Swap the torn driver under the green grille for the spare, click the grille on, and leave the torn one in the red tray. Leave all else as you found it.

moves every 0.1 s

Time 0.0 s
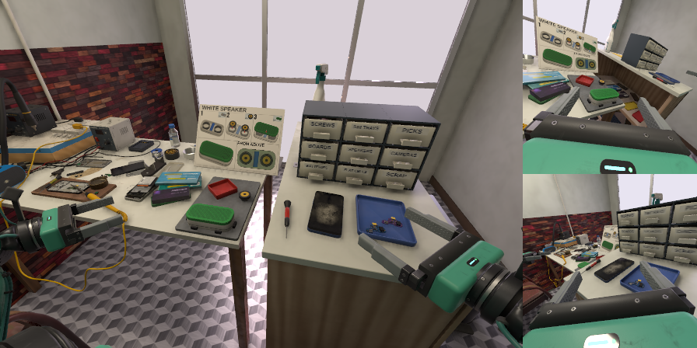C531 R554569328452508587587495548110e606644239 L414589362577508564564486424110e389644259

R500499499 L500499499
hold
R501500499
R501500498e499499495 Le502498498
Re498498493
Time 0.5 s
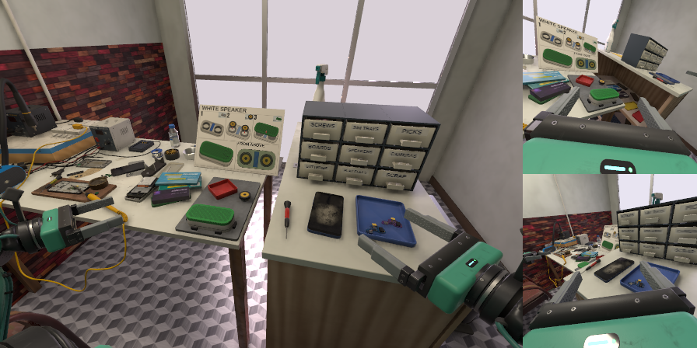C531 R554570328452508587587495548110e605645239 L414590362577508564564485424110e389644259

Re498497492 Le505495497
Re498496491 Le505495496
Re498495489 Le506494496
Re497495488 Le506493496
Re497494487 Le507492495
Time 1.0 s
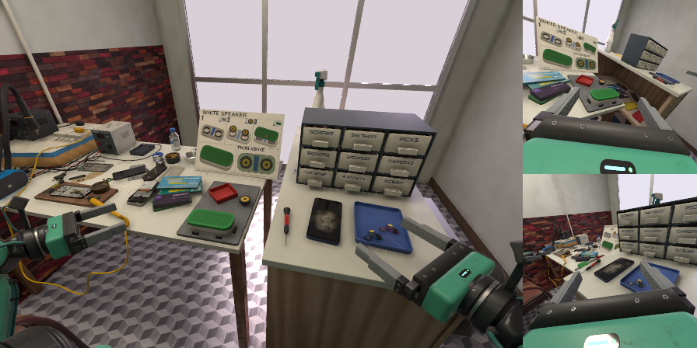C531 R554574328452508587587495548110e604647233 L414595362577508564564485424110e392645257

R500500499e497492485 L500500499e508490494
Re496491484 Le508489494
Re496490483 Le509488494
Re496488482 Le509487494
Re496487481 Le509486494
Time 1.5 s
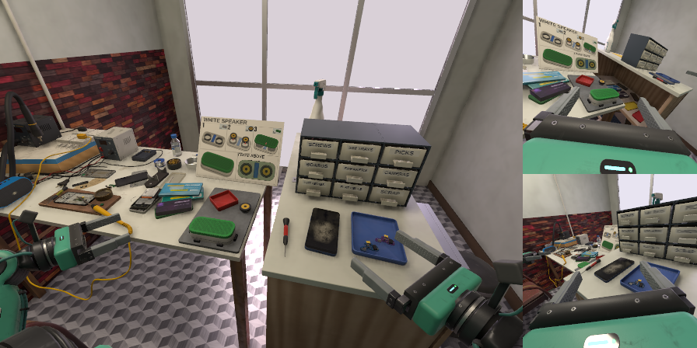C531 R554584328452508587587495548110e602651225 L414605362577508563564485424110e397649254

Re496486481 Le510485494
Re496485481 Le510485494
Re497484481 L500499499e509484494
Re497483482 Le509484494
Re497483483 Le509484495
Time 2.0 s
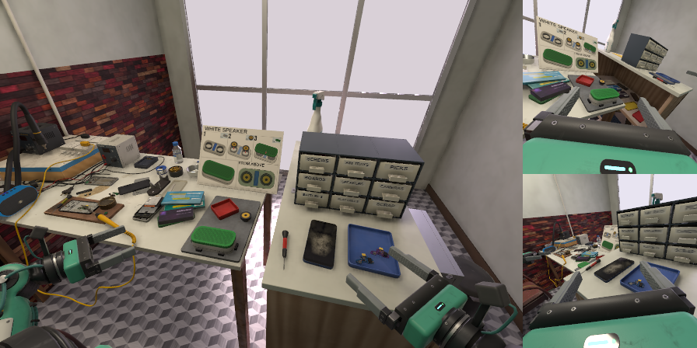C531 R554596328452508587587495548110e600654214 L414616362577508563564485424110e402651250

Re498482484 Le509484495
Re498481484 Le508483496
R501499499e498481485 L500499499e508483496
Re499481485 Le508483496
Re500480486 Le508483497
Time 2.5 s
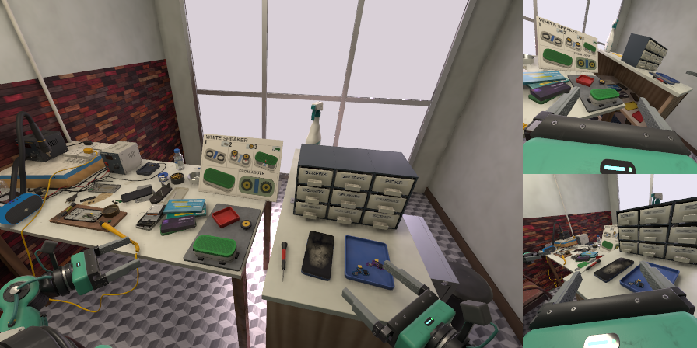C531 R554607328452508587587495548110e599655205 L414627362577508563564485424110e407653248

R500499499e500479487 L500499500e507483497
Re500479488 Le507482497
Re501478488 Le507482497
Re502478489 Le507482498
Re502478490 Le507482498
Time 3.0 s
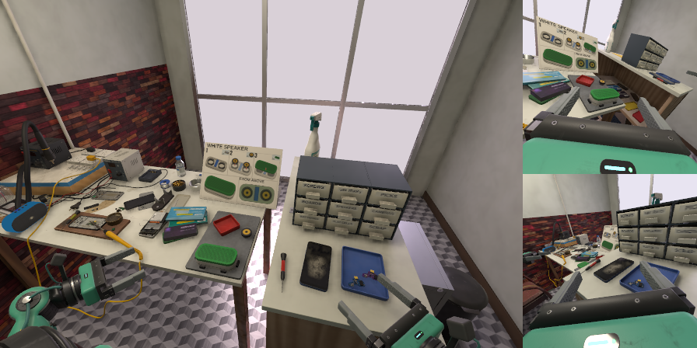C531 R554618328452508587587495548110e599654199 L414638363577508563564485424110e411655247

Re502477491 Le507482498
R500499499e503477491 L499499499e506482499
Re504477492 Le506482499
Re505477493 Le505482499
Re505477494 L500498499e505482499
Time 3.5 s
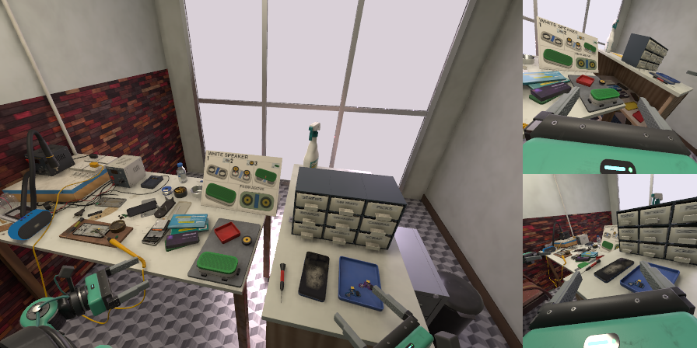C531 R554628328452507587587495548110e601651194 L414648363577508563564485424110e414655247

Re505479495 Le505484500
Re505483497 Le504487500
R500499499e504486498 Le503489500
Re504487499 L500498499500499500500e502490500
Re504489499 Le502492500
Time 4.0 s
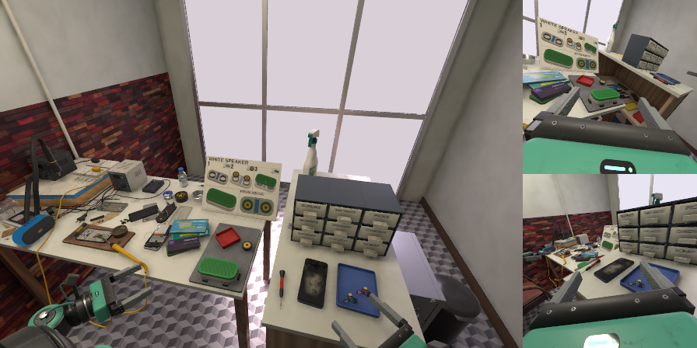C531 R554637328452508588587495548110e603650192 L414657362577508564564485425110e416656247

Re503491499 Le501493501
R500498499
Re502495500 Le500496501
R500498499
hold
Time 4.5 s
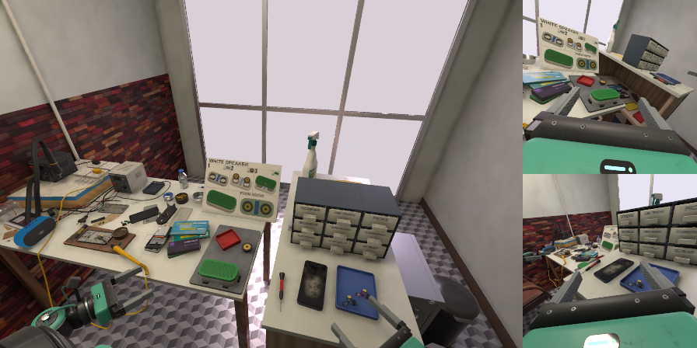C531 R554639328452508588587495548110e605649192 L414659362577508564564485425110e417656247

L500499499
hold
hold
B500503500
B499512500
B497524500
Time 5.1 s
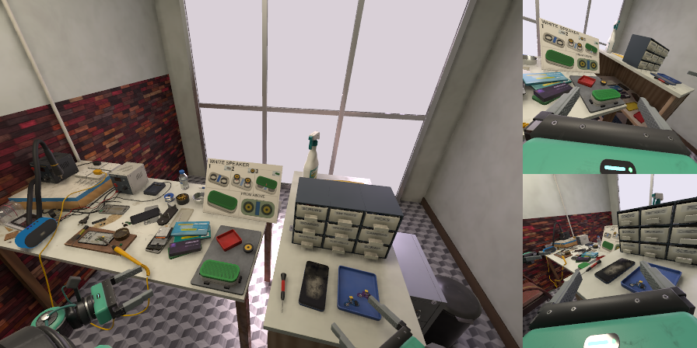C531 R553639328452507587587495548110e603649192 L414658363577508564564486425110e415656248

B495536500
B494546500
B494553500
B494559500
B493561500
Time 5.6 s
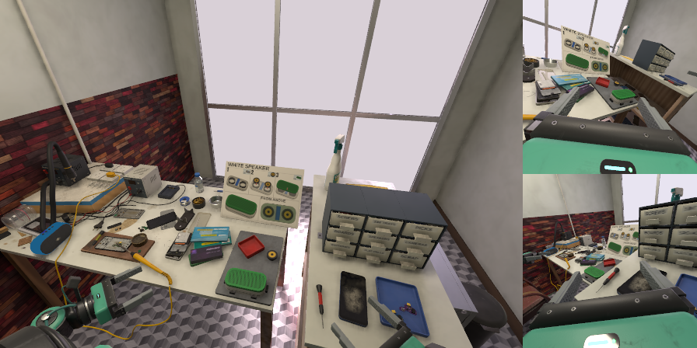C531 R554638328452508587587495548110e608649191 L414659363577508564564485425110e420656246

B493561500
B493558500
B494553500
B495545500
B496535500
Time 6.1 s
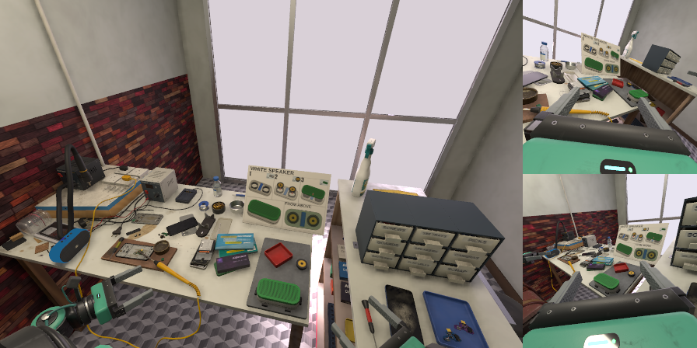C531 R554638328452508588587495548110e608649190 L415659362577508564564485425110e420656246

B497523500
B499511500
hold
hold
hold
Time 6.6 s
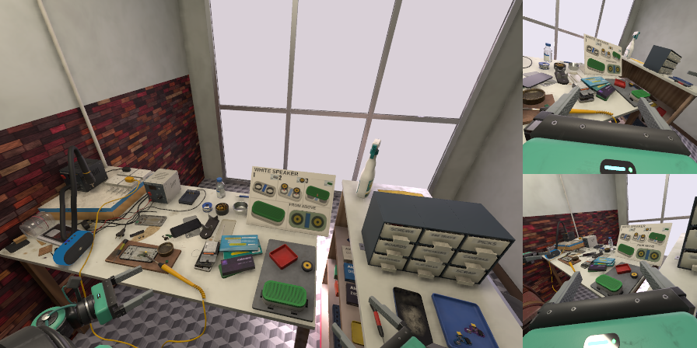C531 R554639328452507588587495548110e604649192 L414658362577508564564485425110e416656247

hold
R495500504499498498500 L508503501500503502500
R492501509497495496496 L521505502500506505496
R488504514494492494500 L533508504500510508500
R485505518493489492495 L541511505500513509494
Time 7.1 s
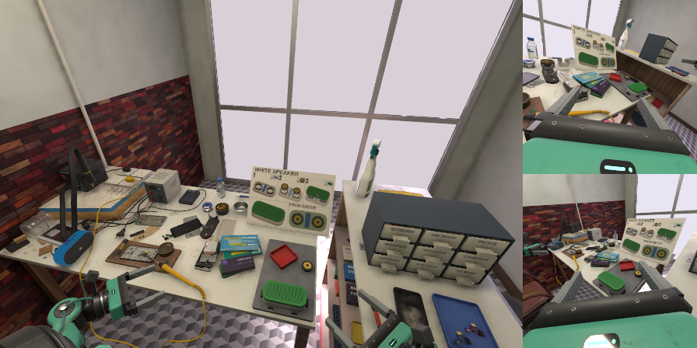C531 R549640333445516582582492557103e606650199 L425662364583515554556491418110e415656249

R482507522493488491500 L546513506499514510500
R479509524492488491497 L549514507499514511500e498502518
R479511524492488490500 L549514507500515511500e500502522
R481513523492488490500 L547513506500515511494e498501524
R482516522492487491500 L547513506500515511500e497501526
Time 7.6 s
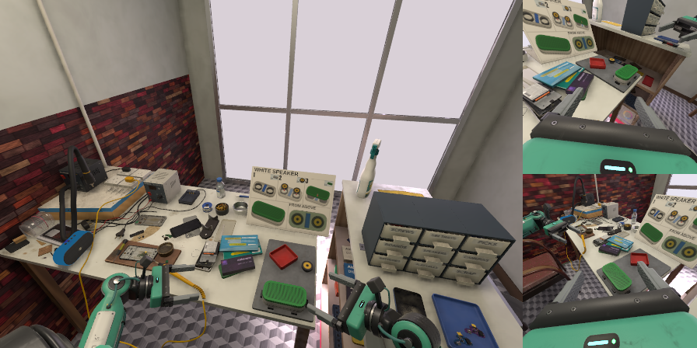C531 R539647347433538563565489575100e609646225 L452670368590533530532499405098e414656259

R482518521492487491495 L547514506499515511500e499501529
R482522522492488490500 L547514506499515511500e501500532
R482525522492488490497 L546513506500514511495e503500534
R482528522492488491500 L546513506500514512500e506500537
R483530522492488491500 L546513506500515512500e510498540
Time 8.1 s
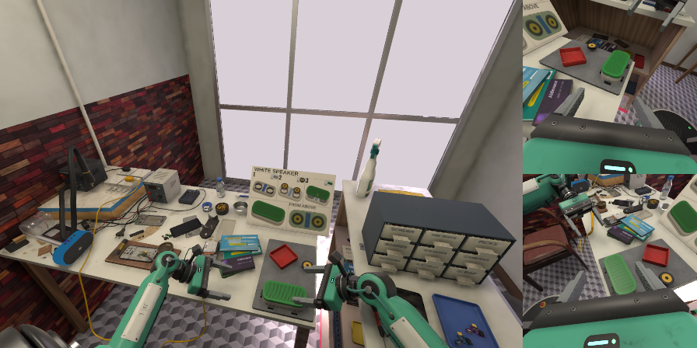C531 R528661360429558539543492590092e605639250 L478678372585552504503502400093e415657276

R484532521492488491500 L545513506500515511500e514497540
R485531520493489491496 L543512506500513510496e517496539
R487527516494491492500 L536510505500512509500e517496535
R490522512495492493500 L530508504500510508500
R493516508497495495500 L522505502500507506500
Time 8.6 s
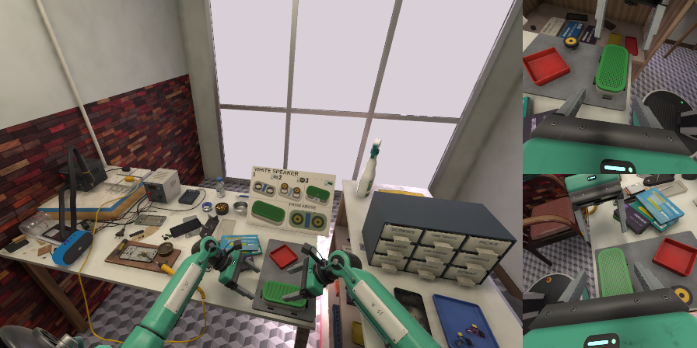C531 R522676368432571519525499597088e591631270 L497684374575565486481501402089e424655295

R496508505498497497500 L514502501500504503500
R499503501 L506500500500502501500
hold
hold
hold
R500499499
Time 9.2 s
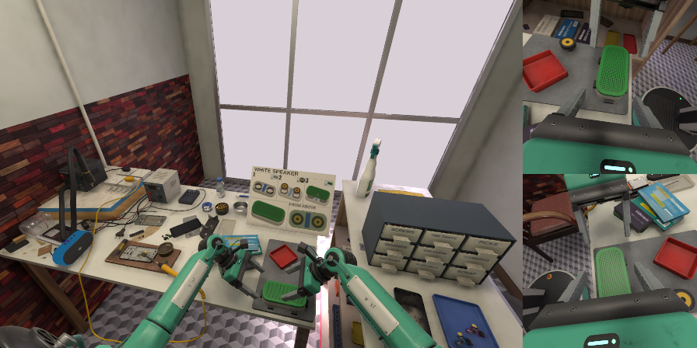C531 R520678370434573515523500597088e588629274 L501685375572567483477500403089e426654298

L501499498
L501498498
L501498498
hold
hold
R495504499 L505505497500500500497
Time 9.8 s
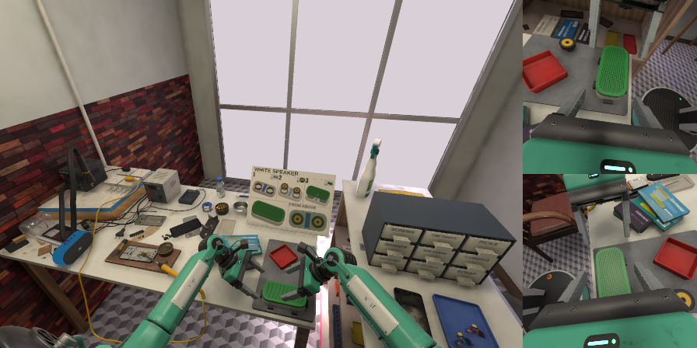C531 R520678371434573516523500597088e588629274 L501685375573567483477500403088e426654298

R489510500500499500497 L509512495
R486514501 L510515495
R486515502 L510515495
R490514501 L510514496e511503498
R493512500 L510513496
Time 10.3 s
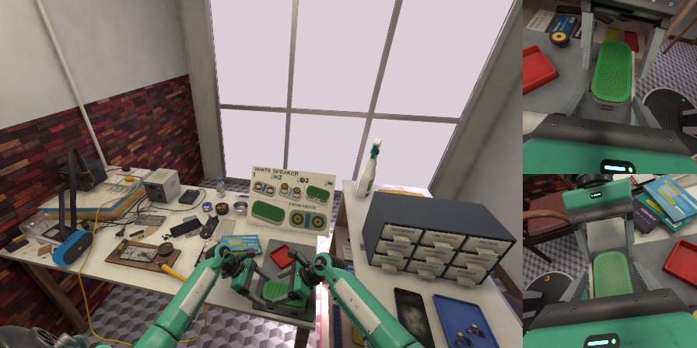C531 R514687372433573515522500598085e580629276 L507694373573566483477500403086e430655297

R496510499 L509510497
R497508499 L506508498
R499504499
hold
hold
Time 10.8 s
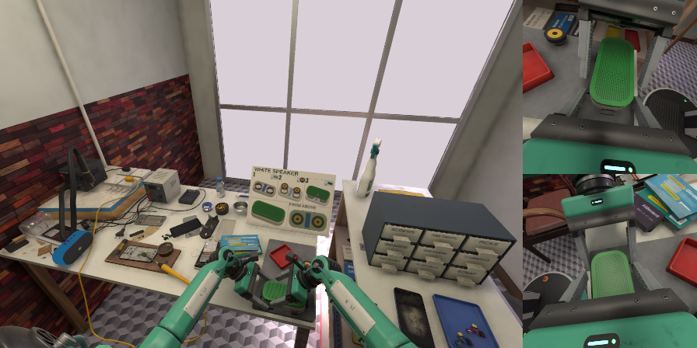C531 R512690372433573515522500598085e577630277 L509697372573567483477500403086e432656296

R500499498500500500460 L500499498500500501460
R500499499500500500460 L501499499500500501460
R500499499500500500460 L501499499500500500460
R500498498501500500490 L500499499501500500490
R500496498500500500490 L500500499501500500490
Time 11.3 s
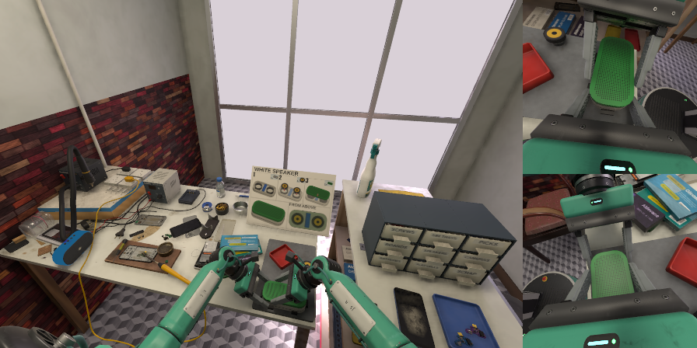C531 R512690372434573515522500598071e578630277 L509697372572567483477500403072e431656296

R500492498500500500490 L500502499500500500490
R500487499 L500504499
R501487499 L500505499
R502483499
R504477498 L500504499
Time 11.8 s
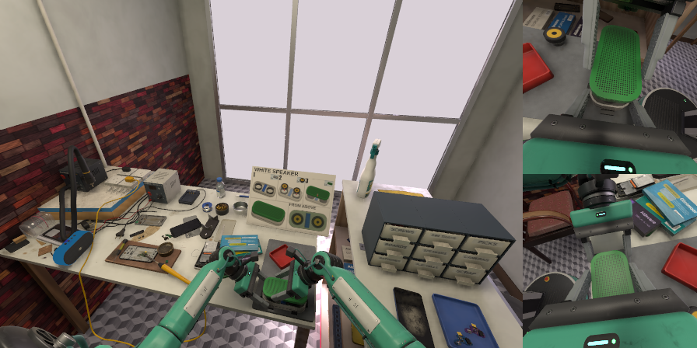C531 R513683372434573515522500598071e580629277 L509697373572567483477500403072e432656297

R507467496 L500502499500500501514
R509458494e519494498 L500500499
R513453492e521493497 L500499499
R519453489 L501497499501500500500
R527460484 L500493498
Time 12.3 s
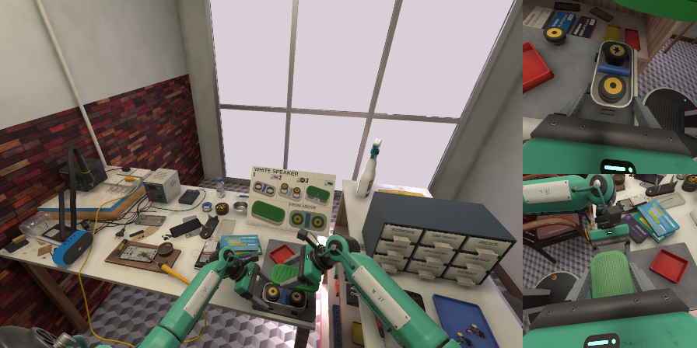C531 R520660368434573516522499597071e593626274 L509697372572567483477500403086e431656297

R534468480 L500485498
R538474479 L501477499500499500500e500500500
R540478478 L503470498500497500497e502501498
R538482479 L505473497500493500500
R532485482 L505485498500488499493
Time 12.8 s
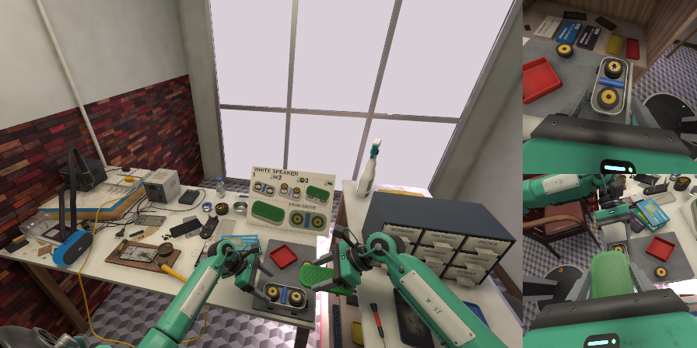C531 R540648357434573516522500597071e610623264 L510685372573567489485500401076e430656295

R524488487 L505493499500485499486
R516492491 L506496499500484499500
R509496495 L506496500500483499493e511508477
R503498497 L506497499500484499500e514507476
L505497498501485499495
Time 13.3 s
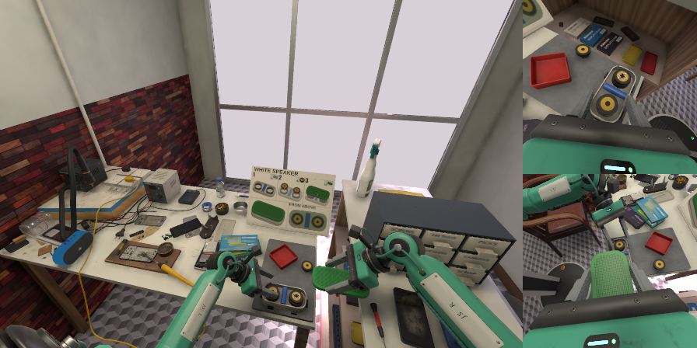C531 R546645354433573515522500598071e616622260 L513683372575566510513500401062e434660283

L504497498501488499500
L503498498500491500500
L502499499500494500500
L501499500500497500500
hold
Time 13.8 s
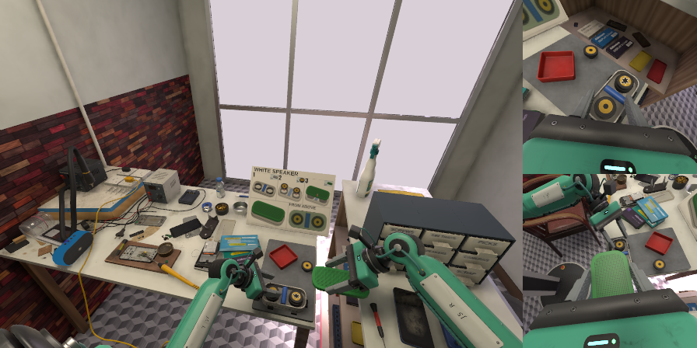C531 R546645354433573515522500598071e616622260 L514682372572565521528500404057e437661276

L500499499
hold
R500499499
hold
L501499498
L508500497
L517501495500500499497
L527503493e520502498
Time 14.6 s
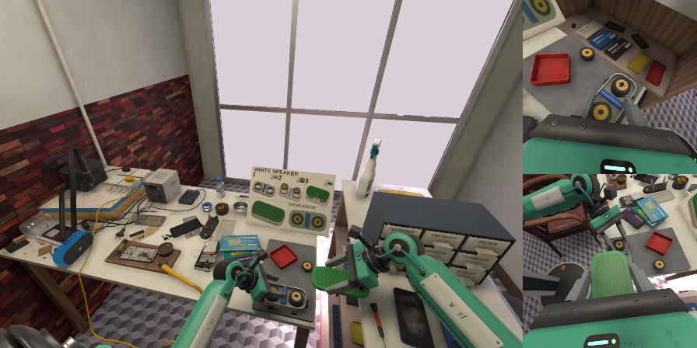C531 R546645354433573515522500598071e616622260 L519683371573565521528499404054e440661276

L533504492e525502497
L531504492
L525505493
L514509496
L506511498
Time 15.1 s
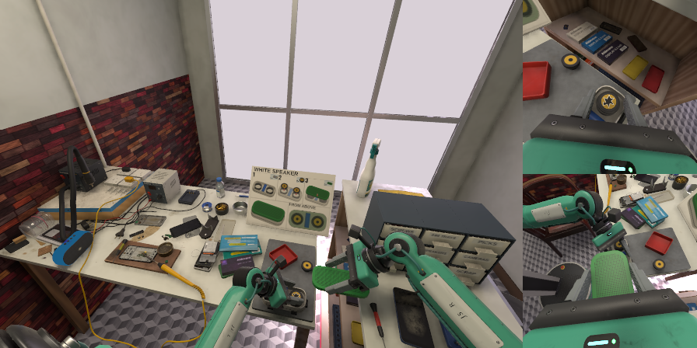C531 R546645354433573515522500598071e616622260 L532686368573565521528500404054e449662274

L502511499
L500509499
L499505499
hold
hold
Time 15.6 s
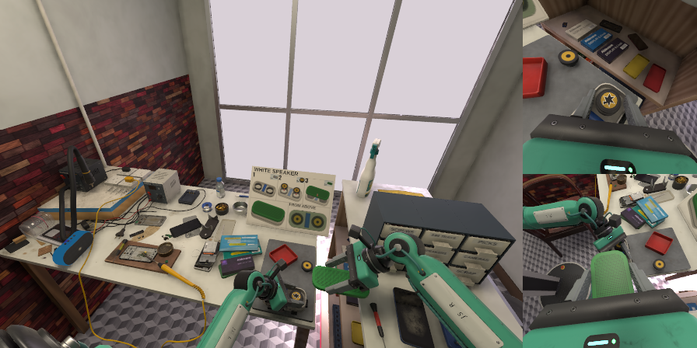C531 R546645354433573515522500598071e616622260 L533690368573565521528500404054e449662274

L499500499501499500460
L499500499501499500460
L499501499500500500460
L499501499500500501490
L499501499500500501490
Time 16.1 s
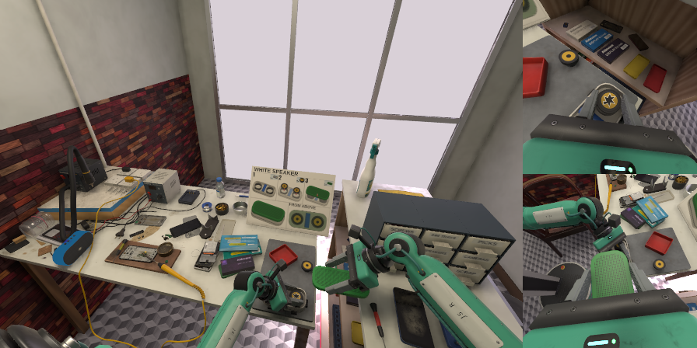C531 R546645354433573515522500598071e616622260 L533690368573565522529500404043e449662274

L499501499500500500490
hold
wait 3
L500493499
L499485501e504499504
L498475508e505498512
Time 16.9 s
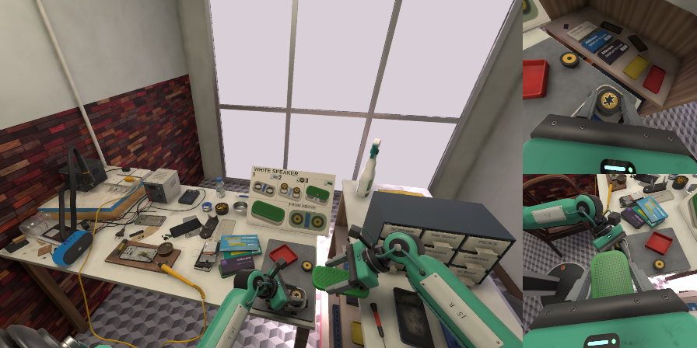C531 R546645354433573515522500598071e616622260 L533687368573565522529500404043e449662274

L497473518e504497522
L495484532e504495533
L493498542e504493539
L491504546e504491541
L491504547e505488541
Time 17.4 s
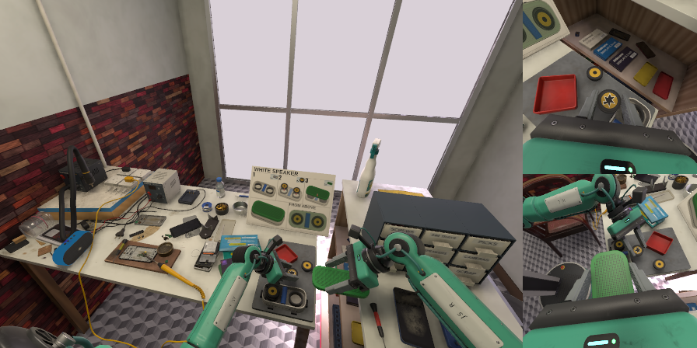C531 R546645354433573515522500598071e616622260 L530682386573565521529500404043e451659291

L492503545e505486540
L492503544e506485540
L493503538e506485534
L494502530e505486528
L496501520
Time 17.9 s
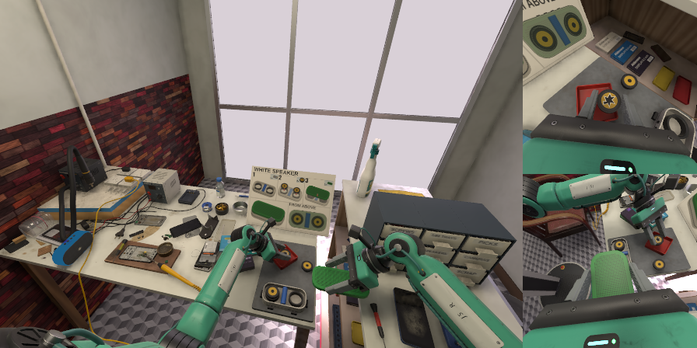C531 R546645354433573515522500598071e616622260 L527685409573565521528500404043e453651309

L497500512
L498499505
hold
hold
hold
L501506498
